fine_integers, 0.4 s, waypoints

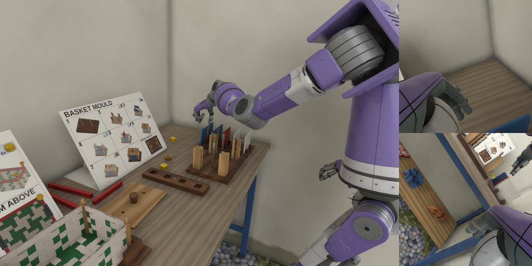R 96 -201 769, 31 -18 -93, 80 58 15, 96, tips 15 -12 123, 21 106 124, 4 106 125, -13 107 122. L 658 62 934, 13 -28 -95, -91 -41 0, 37, tips 15 -21 124, 24 -73 126, 7 -73 126, -10 -40 66. Base. Camera -193 823 1303, 71 -61 -36, -64 -77 4
9593,-20104,76899,12960,24520,-220,9600,1503,-1208,12306,2110,10568,12423,398,10635,12531,-1252,10672,12161,65795,6190,93385,24745,-15970,3913,3706,1494,-2086,12445,2388,-7326,12577,654,-7259,12590,-993,-4046,6598,0,0,0

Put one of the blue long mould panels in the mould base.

9606,-20115,76895,12959,24522,-213,9600,1492,-1200,12307,2113,10562,12425,393,10631,12533,-1256,10666,12164,65964,5721,91182,24738,-15959,3934,2514,1494,-2586,12445,2388,-6626,12577,654,-6658,12590,-995,-4044,6607,-2,20,0
